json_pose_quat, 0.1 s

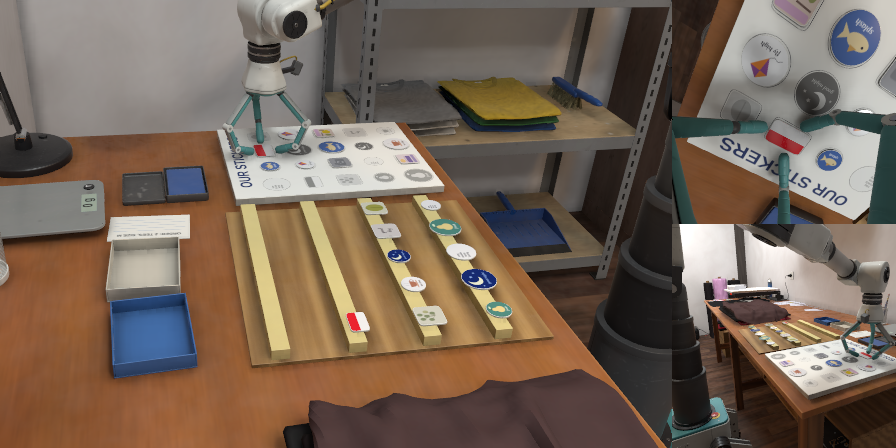R 563 -490 -4, 0 0 -100, 1 100 0, 48, tips 0 -30 167, 26 15 167, -26 15 167. Base. Camera 820 834 636, -26 -83 -50, -96 27 6
{"arm": {"position": [0.563, -0.490, -0.004], "rotation": [0.000, -0.004, -1.000, 0.001], "gripper": 0.048, "thumb": [0.000, -0.030, 0.167], "index": [0.026, 0.015, 0.167], "middle": [-0.026, 0.015, 0.167]}, "base": [0.000, 0.000, 0.000]}

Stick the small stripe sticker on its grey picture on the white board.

{"arm": {"position": [0.563, -0.486, 0.007], "rotation": [0.000, -0.004, -1.000, 0.000], "thumb": [0.000, -0.031, 0.167]}}
